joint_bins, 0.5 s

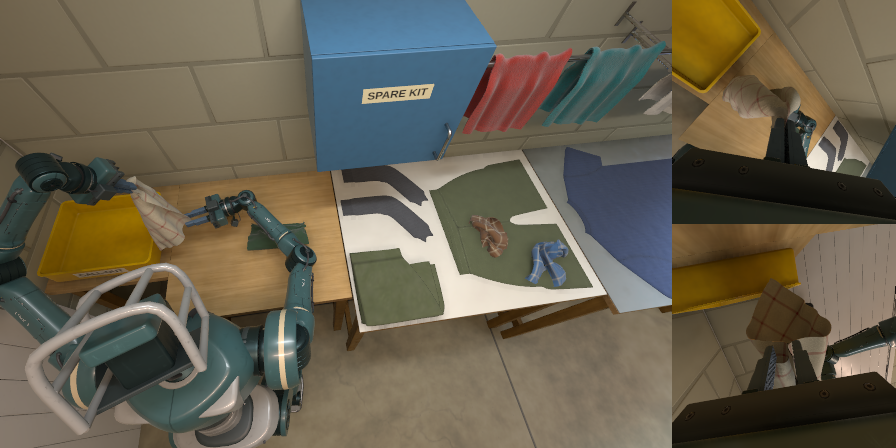R joints 63 7 -59 57 -42 67 -83, 509 129 162, -29 96 -3, -96 -29 -1, 24. L joints 123 43 -73 92 102 -101 91, 466 179 416, 45 -20 -87, 48 -77 42, 2. Torso joints 323. Base. Camera -57 -311 1080, 48 -6 -87, -9 -100 2

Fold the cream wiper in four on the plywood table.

128 128 128 128 128 128 128 0 128 128 128 128 128 128 128 0 128 128 128 128
